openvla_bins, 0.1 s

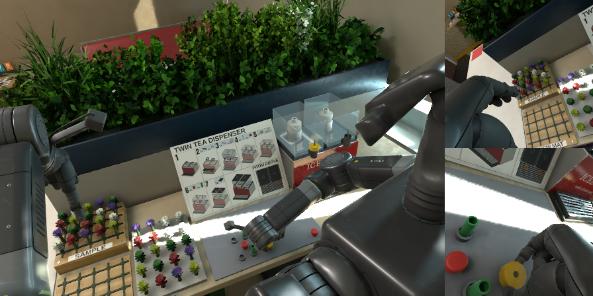R 154 320 994, 14 80 59, 36 -59 72, 17, tips 15 24 124, 16 68 125, 7 44 64, -9 41 58, -21 40 52. L -280 92 563, 13 81 57, 51 44 -74, 96, tips 15 12 123, 21 -106 124, 4 -106 125, -13 -107 122, -28 -104 102. Base. Camera 1670, -13 -82 -56

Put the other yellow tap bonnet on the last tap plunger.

130 116 124 129 132 131 5 128 128 128 128 128 128 128 128 128 127 129 127 128 129 128 128 128 128 128 128 128 255 128 128 128 128 128 128 128 128 128 128 128 128 128 128 128 128 128 128
